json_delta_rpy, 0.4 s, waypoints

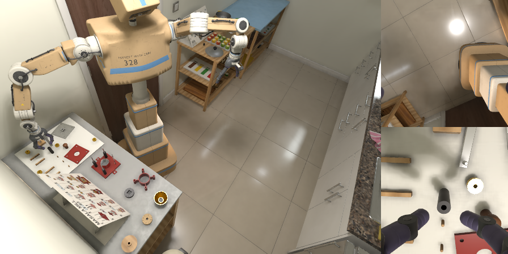R 92 -660 102, 0 0 -100, -42 91 0, 32, tips 0 -25 146, 0 24 147. L 385 414 503, 0 0 -100, 0 -100 0, 126, tips 0 75 146, 0 -74 147. Base. Camera 1088 -349 1305, -48 38 -79, 50 86 10

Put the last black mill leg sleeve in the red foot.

{"right": {"position": {"x": 1.0, "y": -0.2, "z": -35.4}, "thumb": {"thumb_x": 0.0, "thumb_y": -0.8, "thumb_z": -0.5}, "index": {"index_x": 0.0, "index_y": 0.8, "index_z": -0.5}}, "left": {"position": {"x": -0.1, "y": -0.1, "z": 0.1}, "rotation": {"roll": 0.0, "pitch": -0.1, "yaw": 0.0}}, "base": {"forward": -0.2, "left": -0.1, "turn_left": 0.0}}
